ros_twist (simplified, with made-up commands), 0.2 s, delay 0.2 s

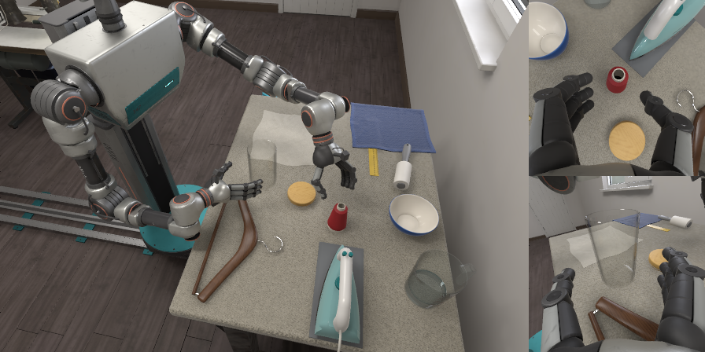R 481 -43 108, 27 94 -20, 96 -27 0, 126, tips 0 -74 145, 23 72 146, 0 72 146, -23 72 146. L 780 18 148, 48 -32 -81, -55 -83 0, 69, tips 0 44 145, 23 -43 146, 0 -43 146, -23 -43 146. Camera 903 -618 944, -33 56 -76, 88 48 -3

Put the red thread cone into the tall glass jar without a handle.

right_twist: {linear: {x: -0.002, y: -0.003, z: -0.002}, angular: {x: 0.00, y: 0.00, z: 0.00}}
right_gripper: {position: 0.126}
right_thumb: {thumb_x: 0.000, thumb_y: 0.000, thumb_z: 0.000}
right_index: {index_x: 0.000, index_y: 0.000, index_z: 0.000}
right_middle: {middle_x: 0.000, middle_y: 0.000, middle_z: 0.000}
right_ring: {ring_x: 0.000, ring_y: 0.000, ring_z: 0.000}
left_twist: {linear: {x: 0.000, y: 0.000, z: 0.000}, angular: {x: 0.00, y: 0.00, z: 0.00}}
left_gripper: {position: 0.069}
left_thumb: {thumb_x: 0.000, thumb_y: 0.000, thumb_z: 0.000}
left_index: {index_x: 0.000, index_y: 0.000, index_z: 0.000}
left_middle: {middle_x: 0.000, middle_y: 0.000, middle_z: 0.000}
left_ring: {ring_x: 0.000, ring_y: 0.000, ring_z: 0.000}
